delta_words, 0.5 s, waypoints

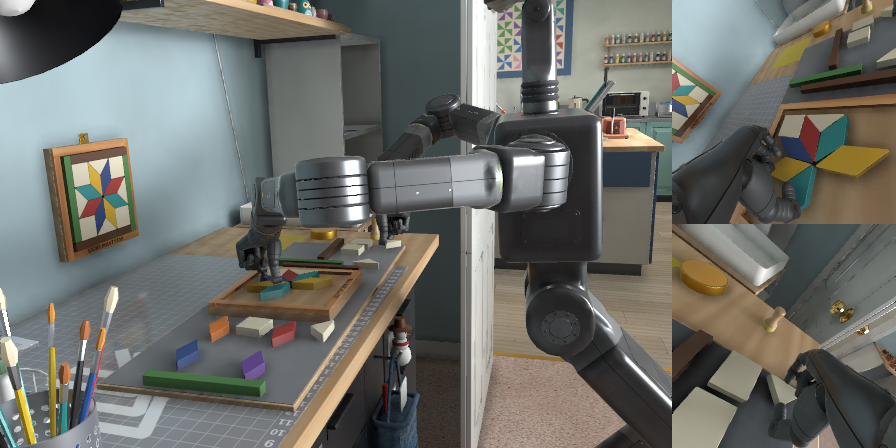R 120 411 1558, 0 100 0, 38 0 92, 17, tips 17 24 107, 18 68 108, 6 44 65, -10 40 58, -21 39 53. L -154 381 1187, 2 100 1, 46 0 -89, 24, tips 16 -20 107, 16 -74 108, 6 -43 73, -10 -41 65, -21 -39 58. Base. Camera 1302, -1 22 98, 100 4 0

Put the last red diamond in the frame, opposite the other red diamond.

R left 30 up 50 near 35 ccw 9 close 15t500510496i502489496m500501498r499502498l500501499 L right 28 up 7 near 119 tipnear 1 ccw 10 tipleft 1 open 1t500500500i500500500m500500501r500501501l500500501 B500500500
